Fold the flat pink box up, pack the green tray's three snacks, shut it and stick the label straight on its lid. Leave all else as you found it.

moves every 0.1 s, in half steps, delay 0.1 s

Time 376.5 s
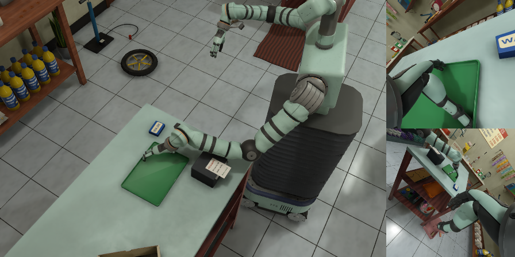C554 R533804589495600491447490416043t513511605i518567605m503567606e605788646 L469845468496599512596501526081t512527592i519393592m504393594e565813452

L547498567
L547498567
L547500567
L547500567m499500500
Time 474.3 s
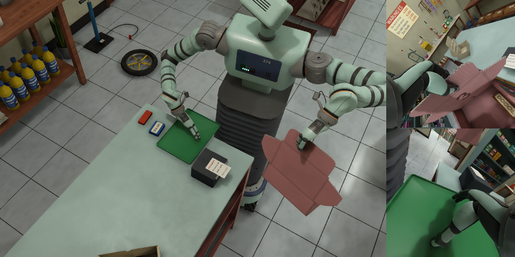C554 R502843498520598506553495415081t513483599i518596601m503596602e475811585 L591747413493600494575509566000t514467605i519457605m504456604e677727458

R476500468498500504500e494508467
R470500460497500505500
R470498457495500507500
R470498457495500507500t498501501
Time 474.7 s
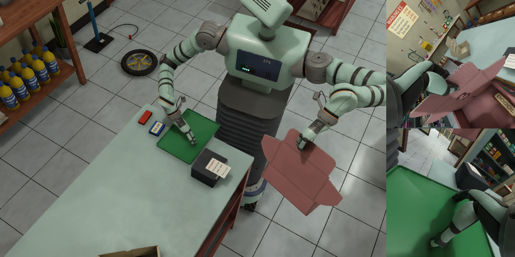C554 R496843489516599505553495415081t514482599i518596601m503596602e473812577 L591747413493600494575509566000t514467605i519457605m504457604e677727458

R469498458497500505500t497501501
R470498460497500505500
R470498460497500505500t498502500e499504460
R472498459497500505500t498503500
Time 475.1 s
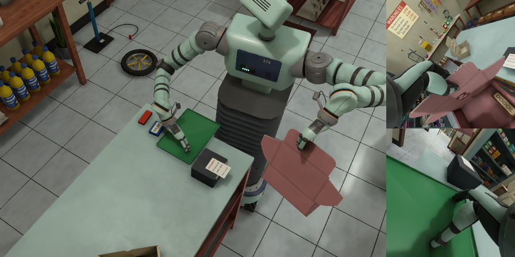C554 R489843479513599503553496416081t513482600i518596601m503596602e470812568 L591747413493600494575509566000t514468605i519457605m504457604e677727458

R472498459495502507500
R472498459495500507500
R471498461495500504500
R481498477497500503500
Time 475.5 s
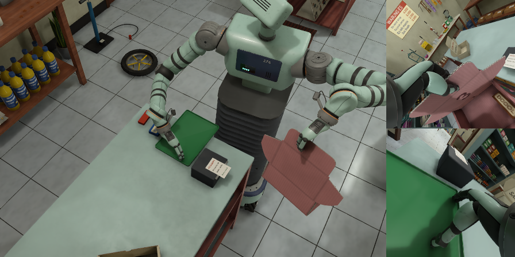C554 R482843470509600501553496415081t512484599i518596601m504596602e469811559 L591747413493600494575509566000t514468605i519457605m504457604e677727458

hold
hold
hold
Rt500500501
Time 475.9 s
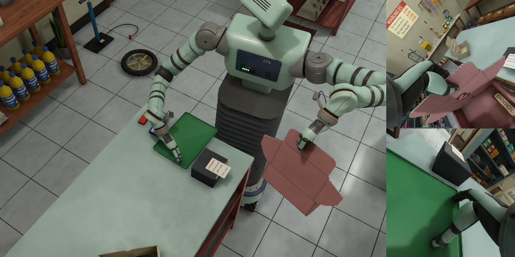C554 R482843469508600501553496415081t511484600i518596601m503596602e469811559 L591747413493600494575509566000t514467605i519457605m504457604e677727458

R499498498498494501500t501500500
R497498493497480503500t501500500
R494498489497472503500
R493496488497470503500
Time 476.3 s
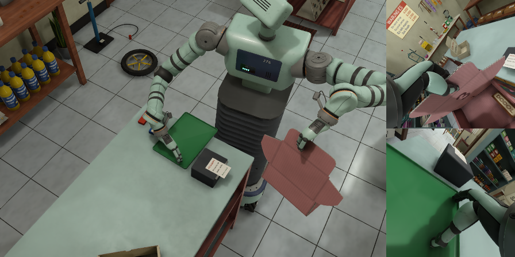C554 R481843467506600500564496423081t513483600i518596601m503596602e468809555 L591747413493600494575509566000t514468605i519457605m504457604e677727458

R493496488497470503500t499500500
R494496489495470504500
R494496489495470504500
R494496489497470503500e500492462
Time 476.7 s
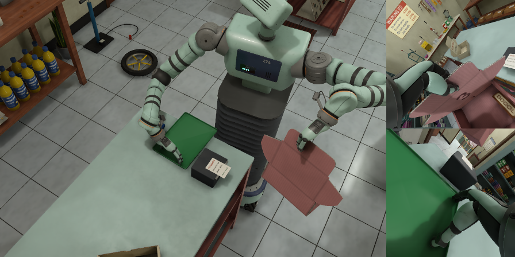C554 R479843464504600499580496440081t513483600i518596601m503596602e466806548 L591747413493600494575509566000t514468605i519457605m504457604e677727458

R488496482498476504500e503490456
R478496466500488503500e502486449
R472496456500496500500
R469496453
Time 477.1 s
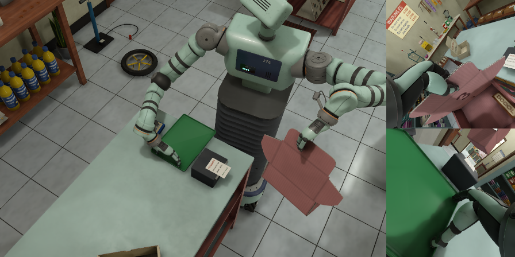C554 R475843457503600499587497450081t513483600i518596601m504596602e466804537 L591747413493600494575509566000t514467605i519457605m504457604e677727458

R469496453
R469498453498500501500
R469498453498498501500
R469496453
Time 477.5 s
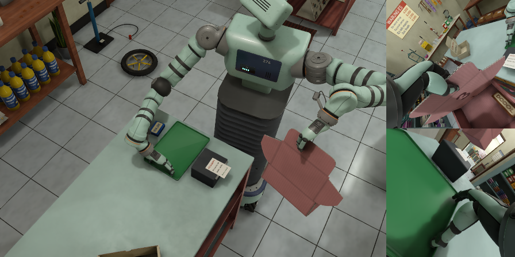C554 R468843446504600499587496451081t513483600i518596601m504596602e468797524 L591747413493600494575509566000t514468605i519457605m504457604e677727458

R469496453t500499500
R467496452
R483488475500500503500
R510474515
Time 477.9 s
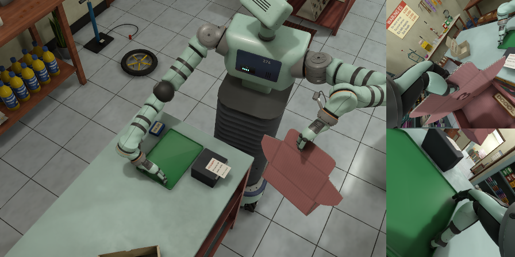C554 R462842436503600499587496452081t513482599i518596601m503596602e472787509 L591747413493600494575509566000t514467605i519457605m504457604e677727458

R523464541500500500500t500501500 Lt502480491
R535472562
R547488577503500497500
R554498582
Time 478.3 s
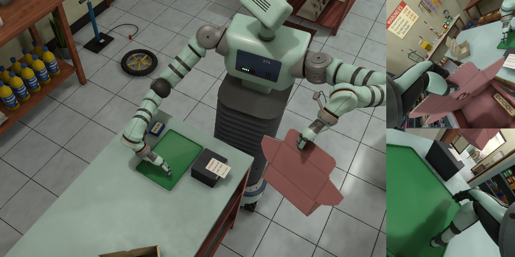C554 R469837448503600499587497452081t513483600i518596601m503596602e466798527 L591746413493600494575509566000t514467604i519457606m504456604e677727459

R555500584
R555500584505500496500
R555498584
R554498585503500495500e502522576
